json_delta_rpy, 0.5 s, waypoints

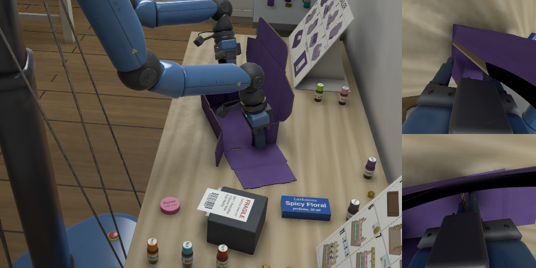R 528 -83 17, 21 1 -98, 6 -100 0, 6. L 496 154 89, 4 -54 -84, 5 -84 54, 70. Base. Camera 122 -1150 851, 17 79 -58, 98 -20 2

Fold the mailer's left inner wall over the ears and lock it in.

{"right": {"position": {"x": 0.1, "y": 0.5, "z": -6.3}, "rotation": {"roll": 0.3, "pitch": 0.0, "yaw": 0.0}, "grip": 0.00}, "left": {"position": {"x": -1.1, "y": 1.8, "z": -28.1}, "rotation": {"roll": 9.2, "pitch": -7.2, "yaw": 3.3}}, "base": {"forward": 0.1, "left": 0.0, "turn_left": 0.0}}
